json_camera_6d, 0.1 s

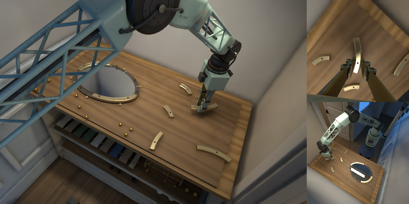R 241 18 1024, -10 67 73, 9 74 -67, 26. Base. Camera 817, 10 -67 -73
{"arm": {"position": [0.241, 0.018, 1.024], "rotation": [0.991, 0.003, 0.135, 0.089, 0.740, -0.667], "gripper": 0.026}, "base": [0.000, 0.000, 0.000]}

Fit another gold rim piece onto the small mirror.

{"arm": {"position": [0.217, -0.006, 1.021], "rotation": [0.966, -0.101, 0.238, 0.235, 0.729, -0.643], "gripper": 0.016}, "base": [0.000, 0.000, 0.000]}
